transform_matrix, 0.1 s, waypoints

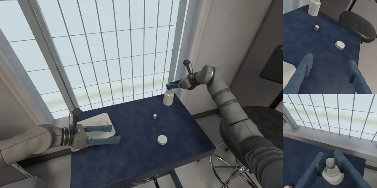R 700 -402 906, 68 34 -65, 44 -90 0, 17. L 483 -23 898, 12 -87 -48, -93 -26 24, 72. Camera 100 -26 1435, 72 -24 -65, -31 -95 0
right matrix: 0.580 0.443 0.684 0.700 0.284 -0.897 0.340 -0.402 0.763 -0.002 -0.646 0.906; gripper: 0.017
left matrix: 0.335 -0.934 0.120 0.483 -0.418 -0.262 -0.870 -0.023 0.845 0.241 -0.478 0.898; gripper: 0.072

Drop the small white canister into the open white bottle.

right matrix: 0.580 0.442 0.684 0.699 0.285 -0.897 0.339 -0.402 0.763 -0.002 -0.646 0.902; gripper: 0.038
left matrix: 0.335 -0.933 0.128 0.483 -0.407 -0.266 -0.874 -0.023 0.850 0.241 -0.469 0.898
